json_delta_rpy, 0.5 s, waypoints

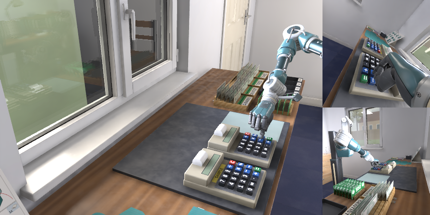R 404 -63 827, 10 33 -94, 51 79 34, 0, tips 21 44 81, 17 48 125, 6 44 74, -10 41 66, -23 39 59. Base. Camera 656 982 1413, 13 -90 -42, -99 -13 -1

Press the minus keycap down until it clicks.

{"arm": {"position": {"x": 0.2, "y": 1.2, "z": -8.6}, "rotation": {"roll": -0.2, "pitch": 0.1, "yaw": 0.1}, "thumb": {"thumb_x": 0.2, "thumb_y": 0.7, "thumb_z": -0.4}, "index": {"index_x": -0.2, "index_y": 0.0, "index_z": 0.3}, "middle": {"middle_x": 0.0, "middle_y": 0.0, "middle_z": -0.1}, "ring": {"ring_x": -0.1, "ring_y": -0.7, "ring_z": 0.7}, "little": {"little_x": 0.3, "little_y": -0.6, "little_z": 0.8}}, "base": {"forward": 0.1, "left": -0.2, "turn_left": 0.0}}
